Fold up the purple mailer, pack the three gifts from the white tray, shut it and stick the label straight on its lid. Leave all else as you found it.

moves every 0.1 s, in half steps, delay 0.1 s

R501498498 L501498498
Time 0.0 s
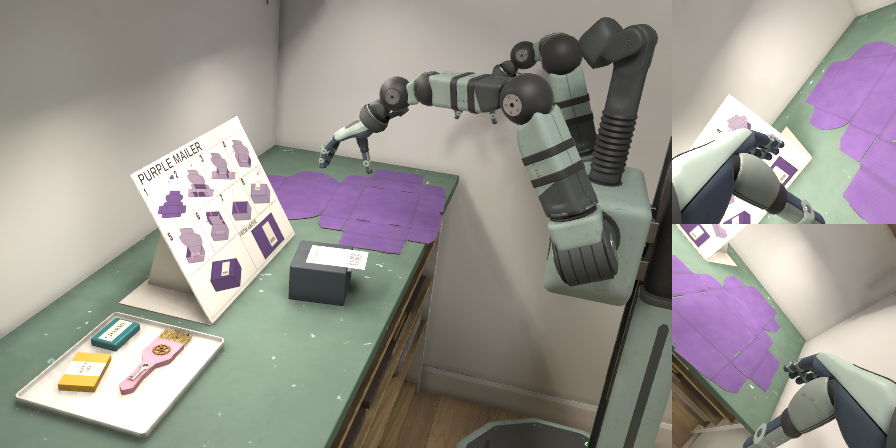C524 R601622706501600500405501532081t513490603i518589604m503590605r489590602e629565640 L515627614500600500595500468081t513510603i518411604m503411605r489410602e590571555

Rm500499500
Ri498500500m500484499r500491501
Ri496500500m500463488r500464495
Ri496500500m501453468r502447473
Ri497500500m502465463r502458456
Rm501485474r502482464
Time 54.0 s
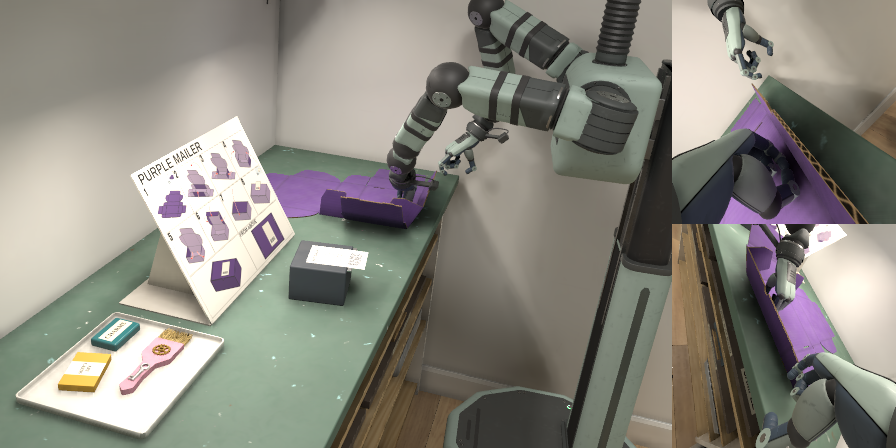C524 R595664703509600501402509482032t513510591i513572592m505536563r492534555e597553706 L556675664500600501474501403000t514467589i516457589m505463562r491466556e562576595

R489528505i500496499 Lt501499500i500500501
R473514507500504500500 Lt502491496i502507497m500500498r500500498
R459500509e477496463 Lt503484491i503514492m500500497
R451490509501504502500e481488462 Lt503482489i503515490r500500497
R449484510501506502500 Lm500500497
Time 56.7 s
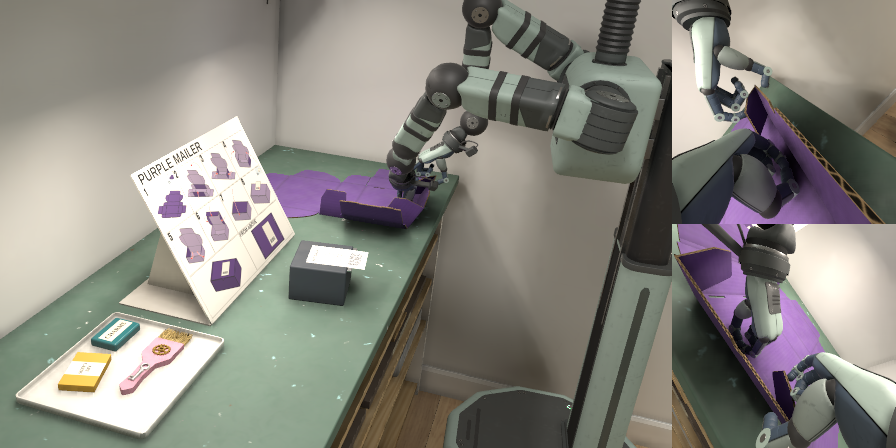C524 R572663683500600500401500511030t513510591i513569591m505536562r492534555e589547674 L556675665500600501474501403000t515466588i517458589m505463555r491466550e562576595

Lm500500498r500499498
R499502502 Lm500500498r500499498
R490502509500506500500e502498508 Lm500499498
R482502517500510500500 Lr500499498
R477504523500512500500
R476504525500512500500t499500500 Lr500499499
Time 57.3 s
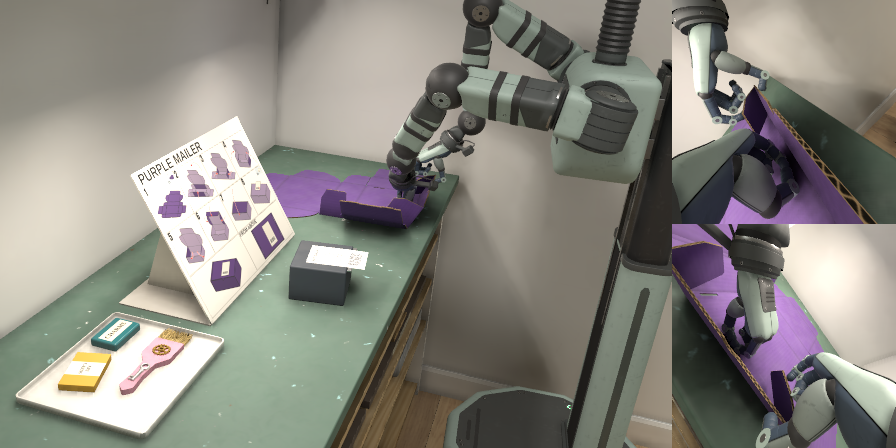C524 R569663686500600500401500516030t513510591i513569591m505536562r492534555e589547674 L556675665500600501474501403000t515466588i517458589m505462553r491465547e562576595

R477500529500518500500t499500499
R482496538500520500500 L500516494
R497486551500500500500 L499504496
R515476562500476500500 L497488497498498501500i503516489
R522460566501464502500 L496474501498496501500t504482488i504517488
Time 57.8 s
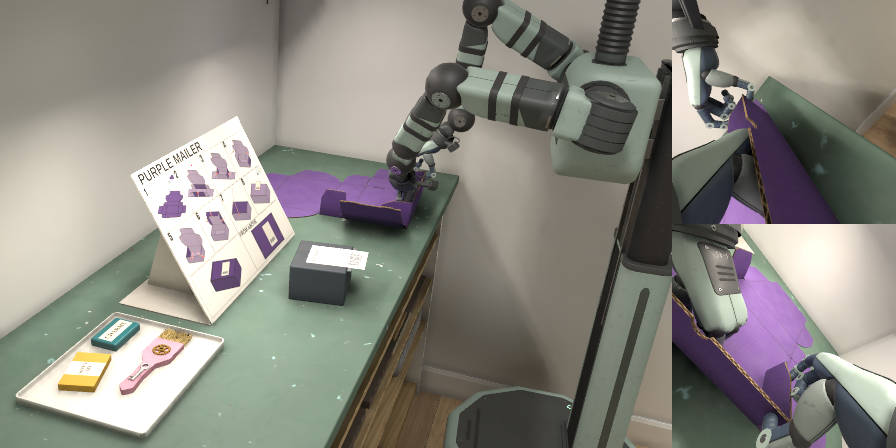C524 R566661699501600500402501519030t513510591i513569591m505537563r492534555e592545684 L556674664500600501474501403000t515465589i517458590m505462553r491464547e562575595

R520450559501464502500 L499466502t504481487i504517487
R515466531500478500500 L501476498t504480486i504518486
R505488505500492500500 L501490496i504518485
Rt501500500 Lt504480485
L499500498t504479485
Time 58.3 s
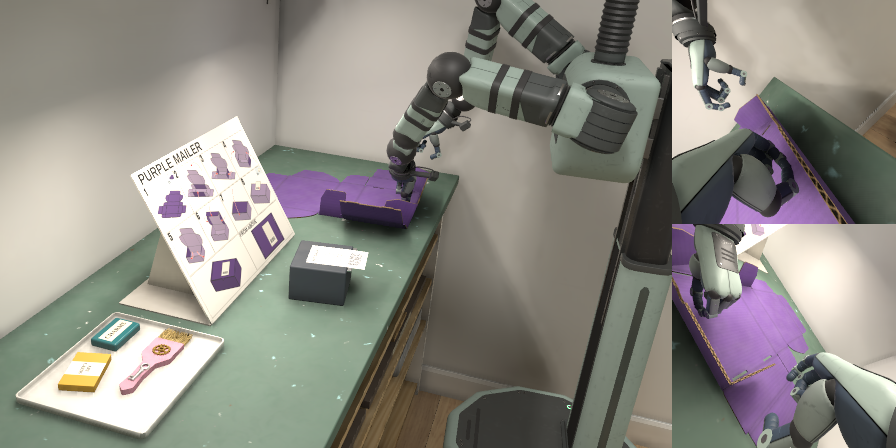C524 R569654707500600500400500502030t512510591i513569591m505537563r492534555e599540695 L555670665500600500476500403000t514465590i516458591m505462553r491464547e562571594

Lt504481486i504517486m500500499r500499499
Lt503486490i503513490m500499498r500499498
R504498499 L506498498t502491494i502508494
R504500499 L506498498t501496497i501504497m500499498r500499498
R502500499 L503498497t501500499i501500499m500500499r500499500
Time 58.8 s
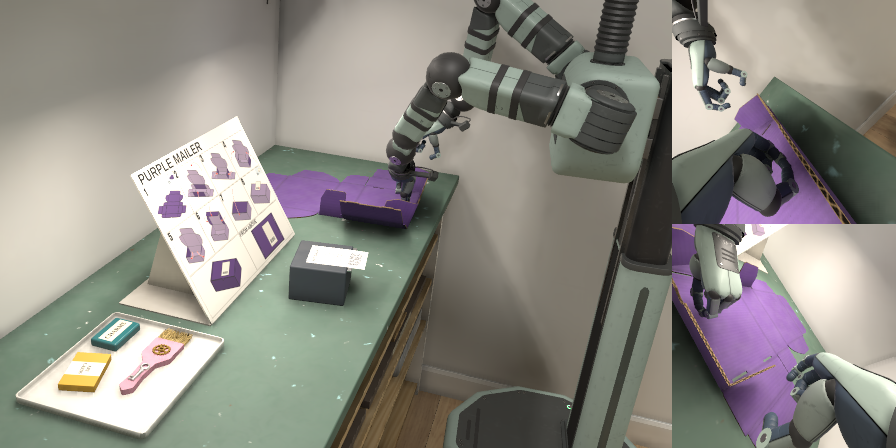C524 R569654707500600500400500502030t513510591i513569591m505537563r492534555e599540695 L556670665500600500476500403000t514465590i516458591m505461551r491463545e562571594

Lt500500499m500501502r500501502
Lm500502504r500501504
Lm500501505r500502504
Lm500501504r500501503 B502500500
B509500500
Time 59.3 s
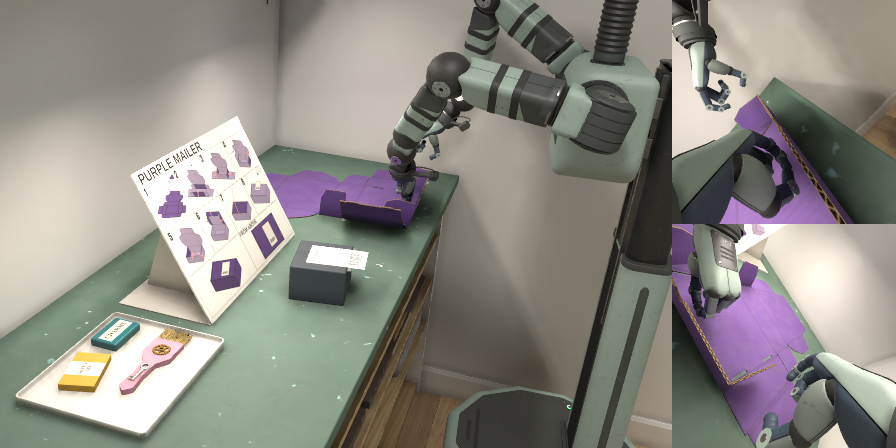C524 R569654707500600500400500502030t513510591i513569591m505537563r492534555e599540695 L556670665500600500476500403000t514467590i517457591m505463555r491465549e562571594

Lr500500501 B520500500
Lm500500501r500500501 B527500500
B525500500
R499500498 B515500500
hold
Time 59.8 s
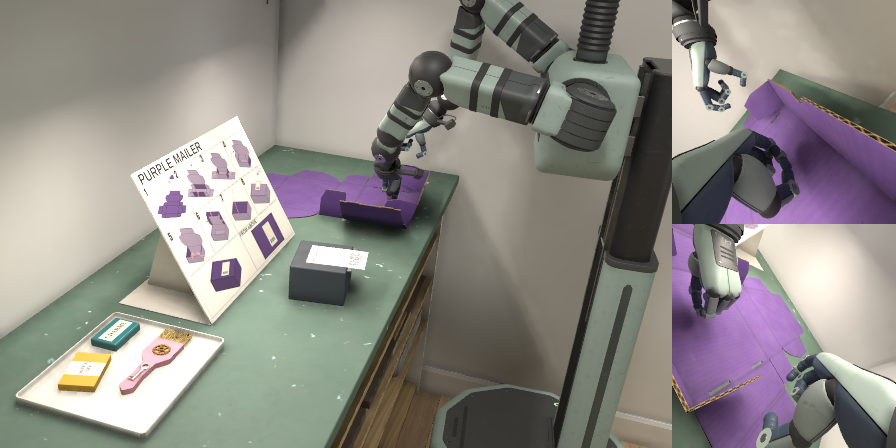C524 R556655710501600499400501502030t513510591i513569591m505537563r492534555e588541698 L543671668501600500476500403000t514467590i517457591m505463557r491465551e551571597

hold
hold
Lt501498499
hold
hold
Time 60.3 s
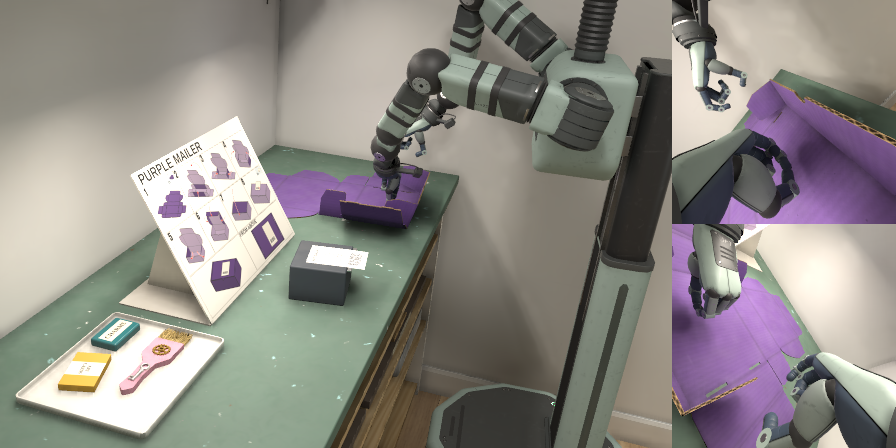C524 R558654710500600500400500502030t513510591i513569591m505537563r492534555e588541698 L545670667500600500476500403000t514467590i517457591m505463557r491465551e551571597

hold
hold
hold
R496498501501498502500 L500500500500498500500
R465500516503490512500 L486504508500488500500
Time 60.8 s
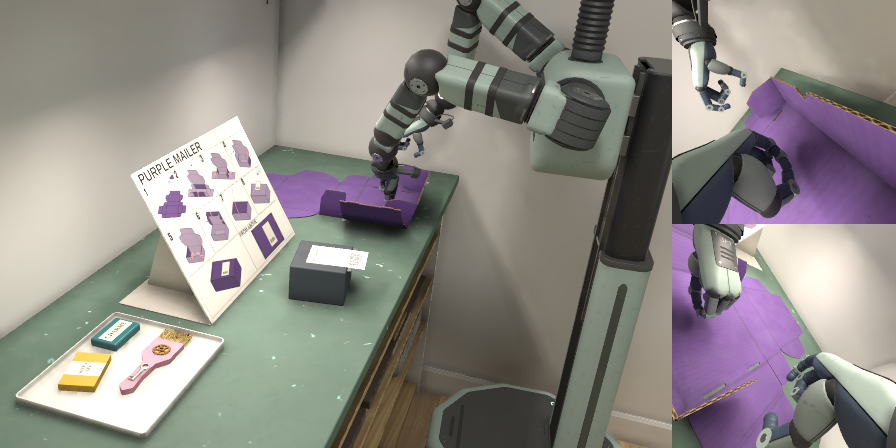C524 R558654710500600500400500501030t513510591i513569591m505537563r492534555e588541698 L545670667500600500476500403000t515466590i517457591m505463557r491465551e551571597

R434500533508480521500 L474508518500478500500
R422504540508476523500 L470516521500476500500
R421508538509476525500 L474520518500478500500
R430520532506472521500 L486520508500488500500
R437532526502470516500 L498518499501496502500
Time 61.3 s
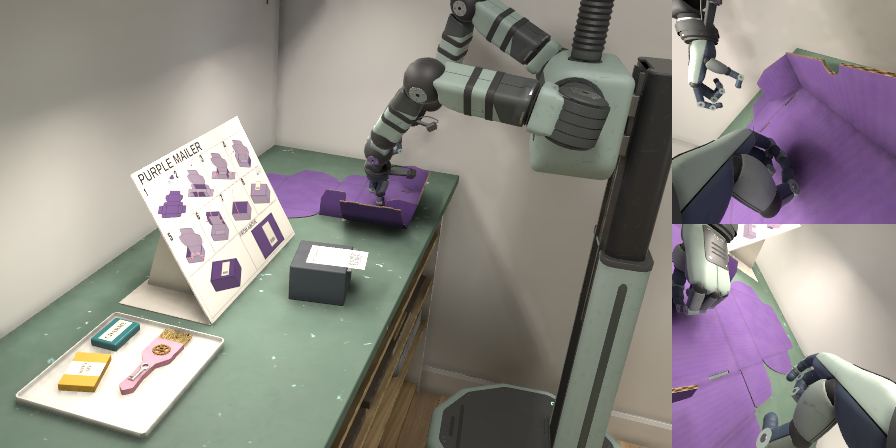C524 R537657720479598503404480479030t513510591i513569591m505537563r492534555e587553709 L538674672501600500494500400000t515466590i517457591m505463557r491465551e552577599

R443546520499468513500 L501516496
R450556516498468509500 L503518495t501494498i500505498m500500501
R464558512500476506500 L503520495t502486493i502512493
R498500501500500500500 L499500498500500500500t504480487i503517487m500500499r500500499
Lt504479487i504518487m500500497r500499498
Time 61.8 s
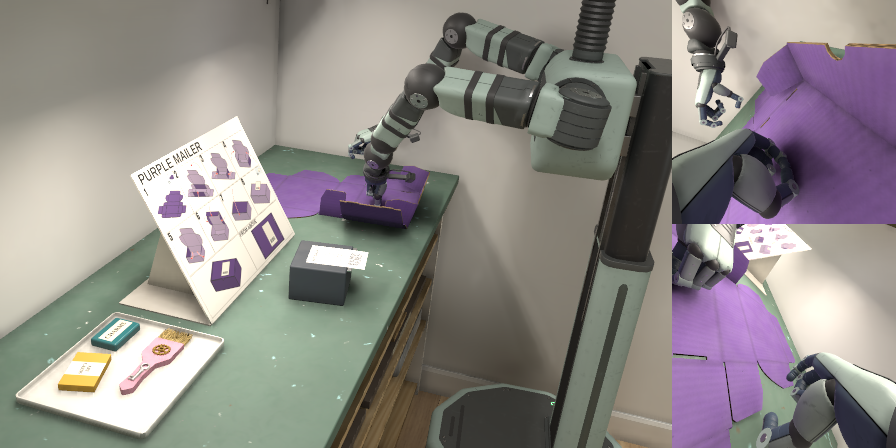C524 R528664722474596498410475464030t513510591i513569591m505537563r492534555e585567714 L538675672500600501494501400000t514466589i516458590m505463557r491465550e552578600

L498502501
Li504518485m500500498r500499498
Lm500499498
R501498498
R495498489501498502500 L501506496498500501500r500500499
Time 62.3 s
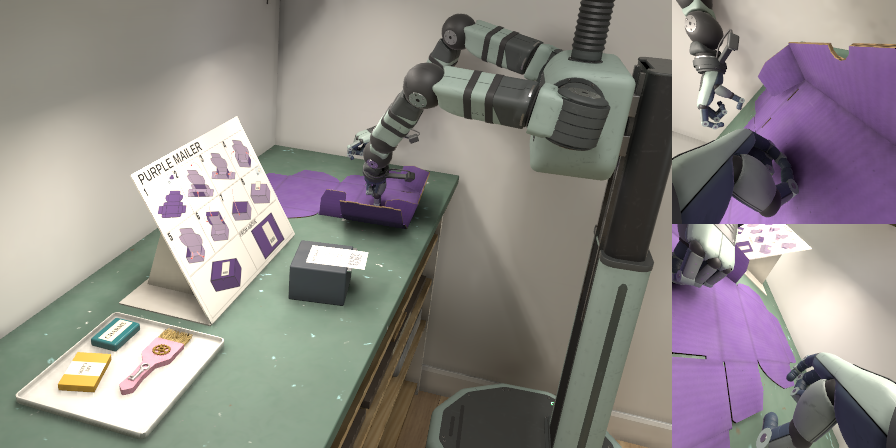C524 R528664723474597498410475464030t513510591i513569591m505537563r492534555e585567714 L538675673500600501494501400000t514465590i516458591m505462553r491464548e552578600

R485500477501496502500 L500512494
R480502472501496502500 L500516494
R480502472499496502500 L499520490496500499500
R480502474499496502500 L499520480
R481504476 L495520466
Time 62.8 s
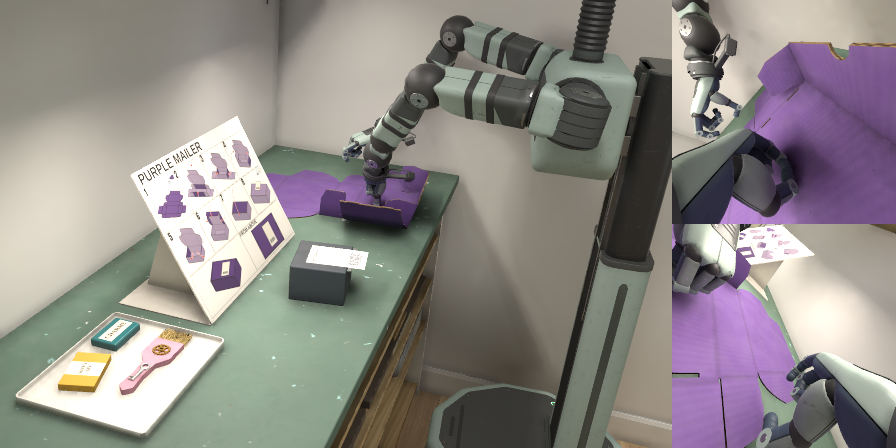C524 R523665716472596497412473461030t513510591i513569591m505537563r492534555e583568712 L538675672500600501494501400000t514465590i516458591m505462553r491464547e552578599

R487506483501498502500 L492520455
R495506489 L493520450
R499506496 L493520452
R499506498 L494520454
R502508499 L496522464
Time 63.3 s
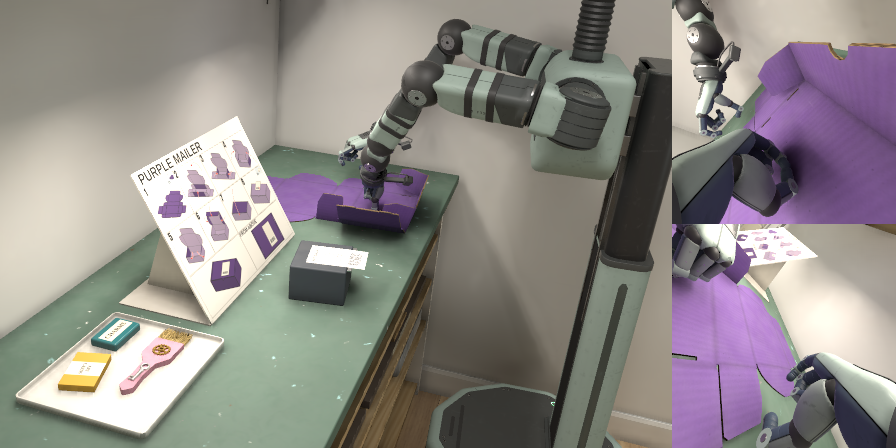C524 R521667714471596497413472460030t513510591i513569591m505537563r492534555e582571711 L535675664500600501494501400000t514465590i516458590m505462553r491464547e549576594

R501508498 L500524477
R499504498
hold
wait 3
R499498496
R496498495
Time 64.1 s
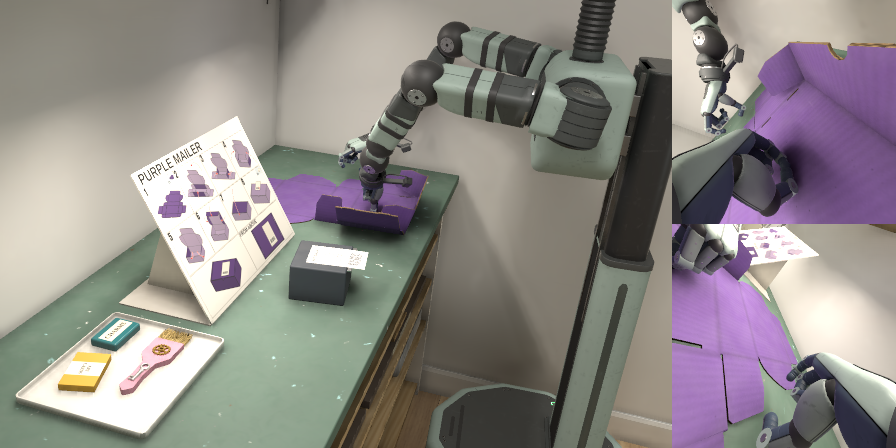C524 R521668714471596497413472460030t513510591i513569591m505537563r492534555e582572711 L535675664500600501494501400000t514465589i516457590m505462553r491464547e549576593

hold
R497498497
hold
hold
R503518503 L501526487
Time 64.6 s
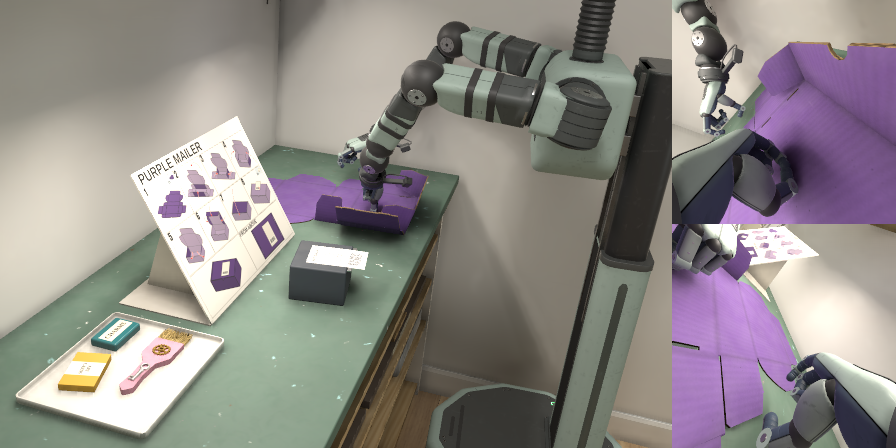C524 R521668714471596497413472460030t513510591i513569591m505537563r492534555e582572711 L535675664500600501494501400000t514465589i516458590m505462553r491464547e549576593

R504534507499500498500 L501526489
R504534505 L502526493
R501522502 L501526496
R496512495 L501526496
R494504487
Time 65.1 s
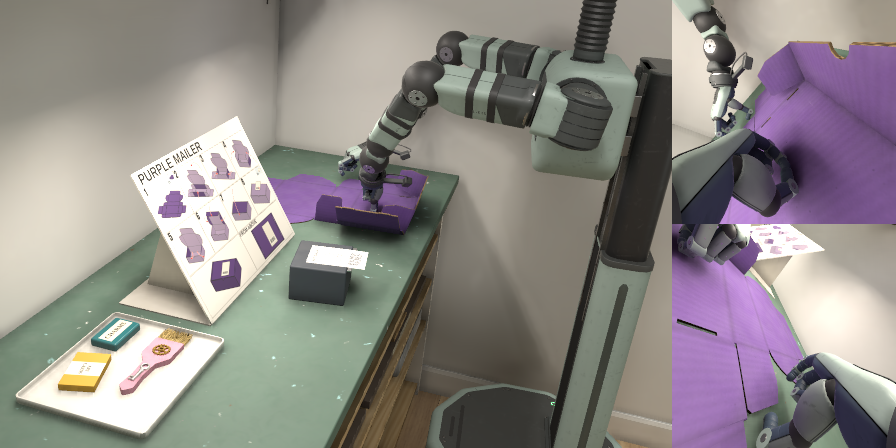C524 R521674714472596496413472460030t513510591i513569591m505537563r492534555e582578712 L535675664500600501494501400000t514465589i517458590m505462553r491464547e549576594

R496502485
R496502485 Li504518486
hold
R495502491
hold
Rt504501500
Rt505501500
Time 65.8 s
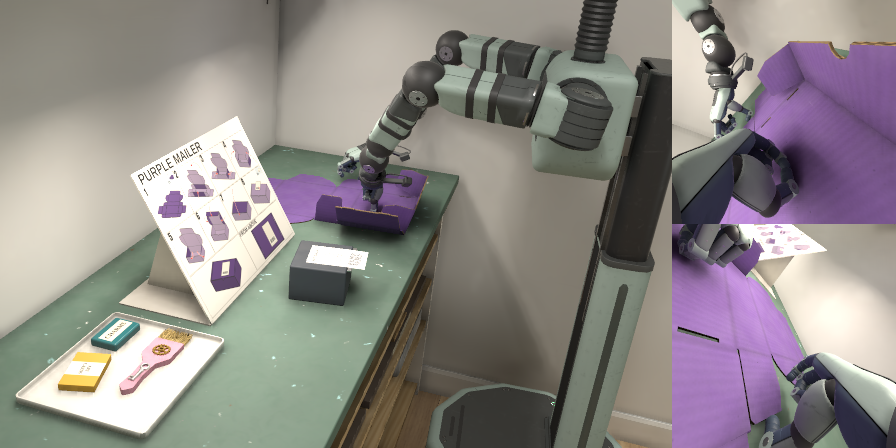C524 R521674713472596497412473460031t510509591i513569591m505537563r492534555e581577710 L535675664500600501494501400000t514466589i517458590m505462553r491464547e549576594

R493502491
R491504490t506501500
R490504488
R490502486
R490496486t506502499
R490486486t506503499
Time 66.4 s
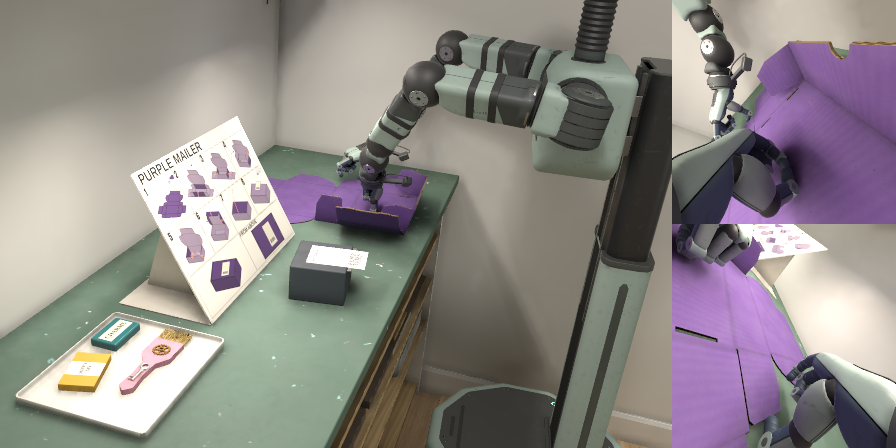C524 R520674712472596497412474460032t511509591i513569591m505537563r492534555e581577710 L535675664500600501494501400000t514466589i517459590m505462553r491464547e549576594

R493474483497498503500
R494468479495496504500t507503499
R493466473493494506500t508503498
R493464467491492507500
R491464461486490510500t509504498
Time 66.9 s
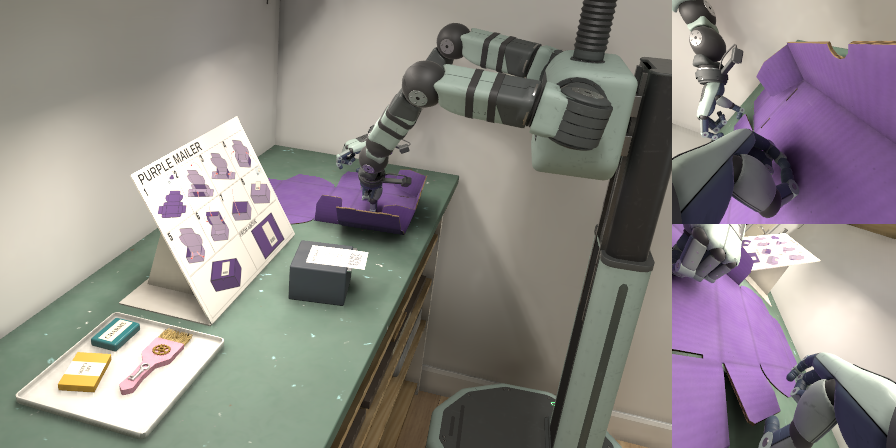C524 R519666710469595493415469456030t510510591i513569591m505537563r492534555e581571710 L535675664500600501495500400000t514466589i517459590m505462553r491464547e549576594

R490468457483486515500
R491478453483484513500t509502499
R490488447484484511500t509500499
R488500443488484508500t507497500
R489508445489484505500t505495501
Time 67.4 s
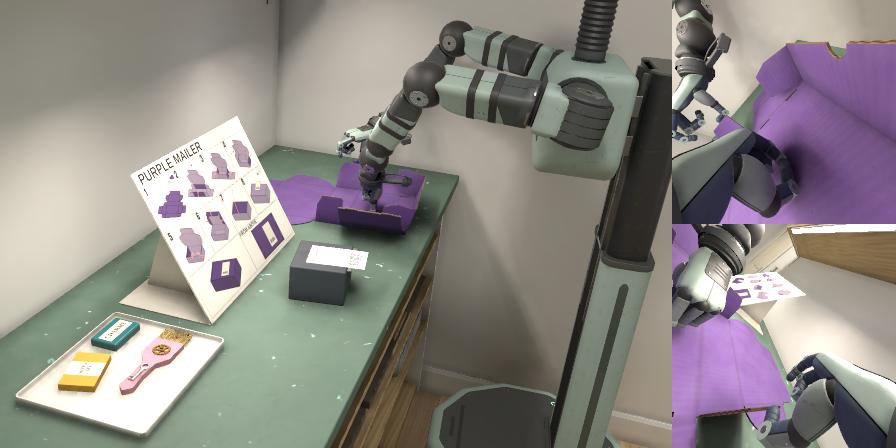C524 R517657696462589475427455449026t518514589i513569591m505537563r492534555e582572711 L535675664500600501495501400000t514466589i517459590m505462553r491464547e549576594

R495514466492490502500t503493501 L505526496
Rt502495500
Rt501496500
Rt499497500
R498500501500500500500t498498500
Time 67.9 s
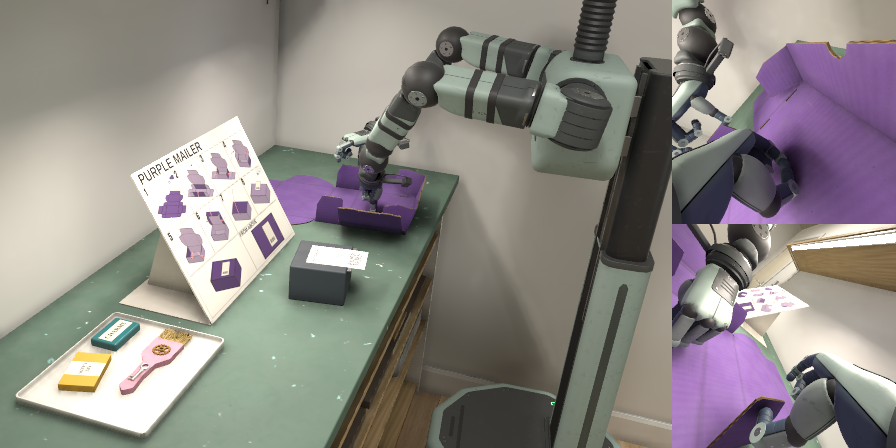C524 R516658693462588472429452448032t520508591i513569591m505537563r492534555e581575710 L535675664500600501495501400000t514466589i517459590m505462553r491464547e549576594

Rt497499499
Rt497500499
Rt496500499
Rt495501499
Rt495501499
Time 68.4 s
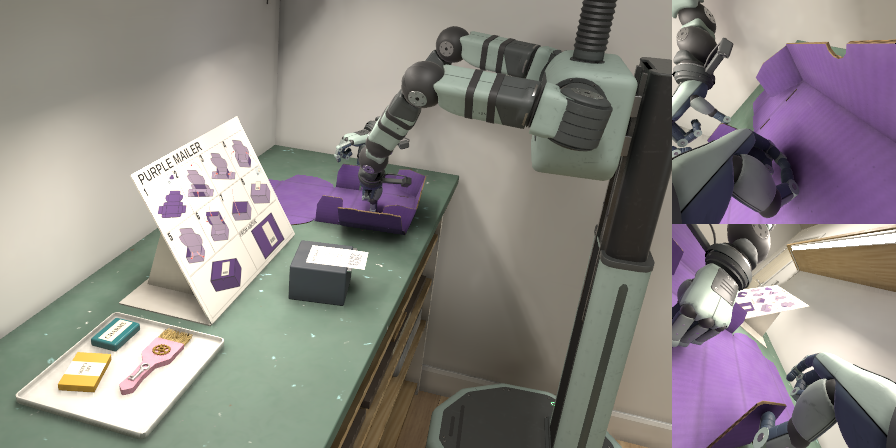C524 R516658693462588472429452448031t514509591i513569591m505537563r492534555e581575710 L535675664500600501495501400000t514466589i517459590m505462553r491464547e549576594

hold
hold
hold
R491510474500488500500t500500499
R482518449501478498500
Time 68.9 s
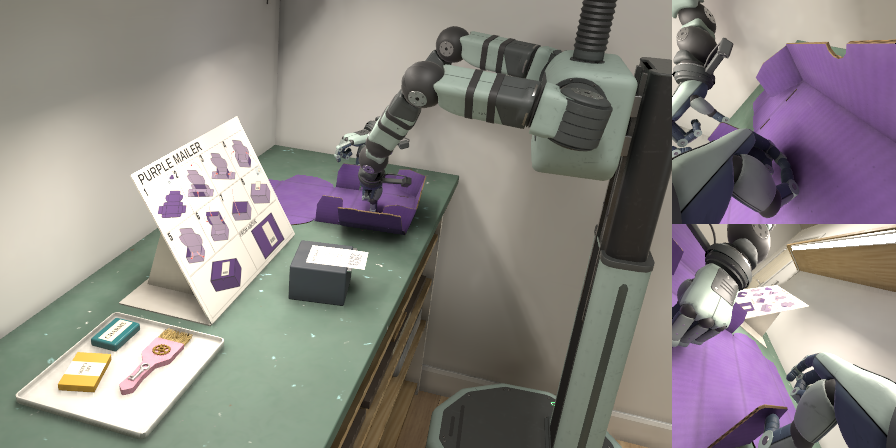C524 R516658691462588470431452445030t511510591i513569591m505537563r492534555e581576710 L535675664500600501495501400000t514466589i517459590m505462553r491464547e549576594

R485526446501478498500t501500499
R492530457501480498500
R495534468505482495500t502500500
R496534476510484491500t502499500
R497532480512486490500
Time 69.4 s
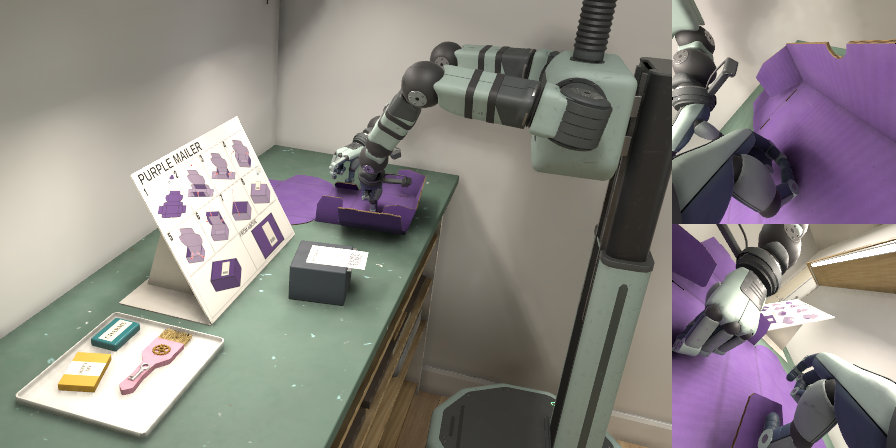C524 R513667679474591469441460430030t512510591i513569591m505537563r492534555e577585704 L535675664500600501495501400000t514466589i517459590m505462553r491464547e549576594

R498528486512488490500
R500518494507492494500
hold
hold
hold
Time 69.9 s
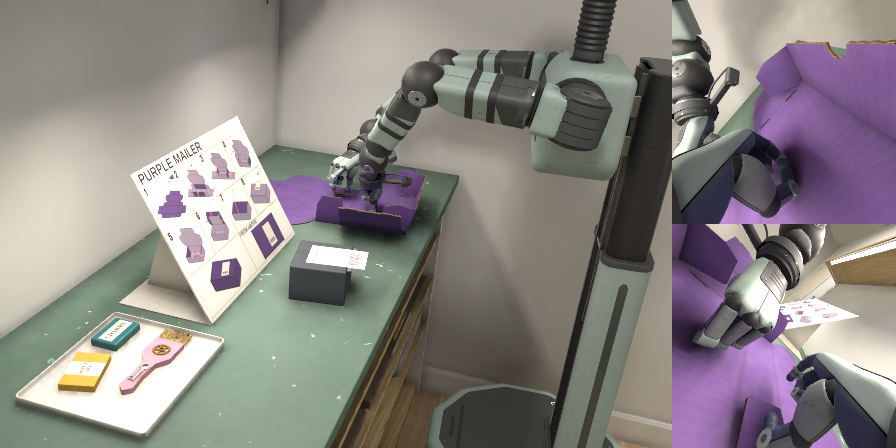C524 R513670678479593472443464426030t513510591i513569591m505537563r492534555e576588702 L535675664500600501495501400000t514466589i517459590m505462553r491464547e549576594

hold
hold
R499502504
hold
hold
R502492506505494496500i500499500
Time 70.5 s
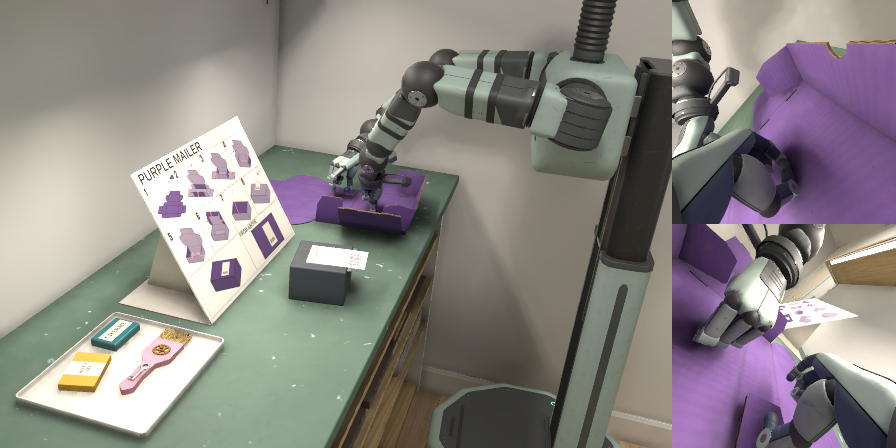C524 R514670678479594472444465425030t513510591i513569591m505537563r492534555e576588702 L535675664500600501495501400000t514466589i517459590m505462553r491464547e549576594

R503482512511488493500t500504500i500496500
R504478513512486490500t501505500i501495500
R506480513514486490500i501495500
R505482517514486492500t501504500i501495500
R506486523516488491500t500503500i500495500
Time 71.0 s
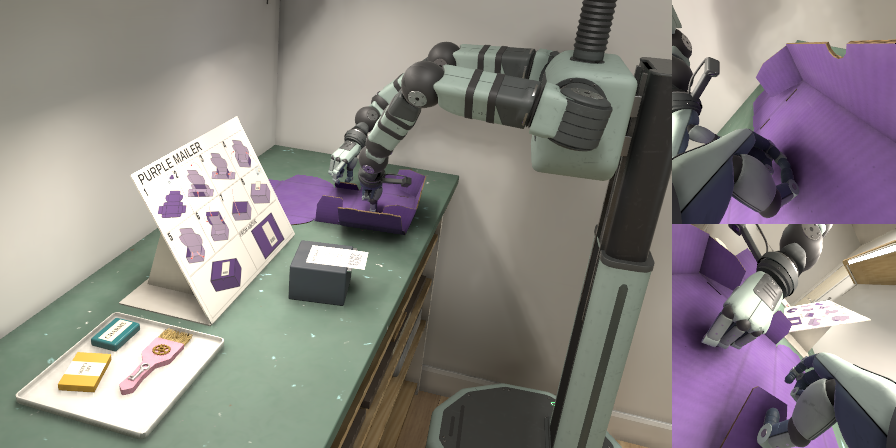C524 R515665683490598482452480415021t514516591i514562592m505537563r492534555e576583701 L535675664500600501495501400000t514466589i517459590m505462553r491464547e549576594

R507488525516488489500i500495500
R509490525516486489500i501495500
R509496525516486491500t500502500i500495500
R508500523515486494500t501504500i501495500
R508504523515486494500t501504500i501495500
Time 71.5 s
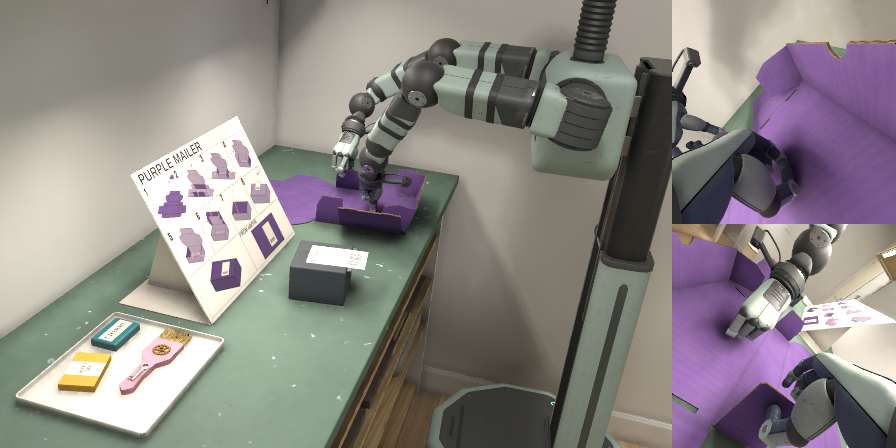C524 R517663689498600495461495408015t514519591i514555592m505536563r492534555e575581700 L535675664500600501494501400000t514466589i517459590m505462553r491464547e549576594

R508504523513488494500t501504500i501495500
R504502515510490499500t500504500i500495500
R500500508507494504500t500504500i500495500
R499500504505496505500t500504500i500495500
R501500504504496505500i501495500
